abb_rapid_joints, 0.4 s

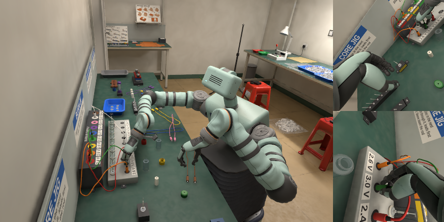R joints 105 54 -70 96 79 -78 53, 683 -90 60, 22 -24 -95, 81 58 4, 3, tips 13 30 104, 22 47 106, 6 46 105. L joints 89 71 -18 109 124 -124 75, 566 225 228, 0 -1 -100, -93 36 0, 21, tips 13 -23 105, 20 -56 106, 6 -56 105. Torso joints 70. Base. Camera 981 716 747, -48 -76 -45, -86 51 5
T_ROB_R: MoveAbsJ [104.7,54.1,-70.1,96.3,78.8,-78.2,53.0], vmax, fine, tool0;
T_ROB_R: g_MoveTo 3.4;
T_ROB_R: Set_thumb [12.8,30.4,104.1];
T_ROB_R: Set_index [21.7,46.8,105.9];
T_ROB_R: Set_middle [5.5,46.0,104.5];
T_ROB_L: MoveAbsJ [89.2,70.7,-18.5,109.4,124.4,-124.2,75.5], vmax, fine, tool0;
T_ROB_L: g_MoveTo 21.0;
T_ROB_L: Set_thumb [12.6,-22.5,104.6];
T_ROB_L: Set_index [20.4,-56.4,105.7];
T_ROB_L: Set_middle [5.7,-55.9,105.0];
Set_torso [70.0];
Set_base [0.0,0.0,0.0];

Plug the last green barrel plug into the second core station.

T_ROB_R: MoveAbsJ [106.5,51.8,-73.7,98.1,73.9,-84.3,56.9], vmax, fine, tool0;
T_ROB_R: g_MoveTo 0.0;
T_ROB_R: Set_thumb [16.8,45.9,98.2];
T_ROB_R: Set_index [17.6,35.5,100.9];
T_ROB_R: Set_middle [5.0,40.2,101.8];
T_ROB_L: MoveAbsJ [89.3,70.6,-18.6,109.2,124.4,-124.3,75.5], vmax, fine, tool0;
T_ROB_L: Set_thumb [12.8,-22.0,104.7];
T_ROB_L: Set_index [20.3,-56.5,105.7];
Set_base [0.0,0.1,0.0];
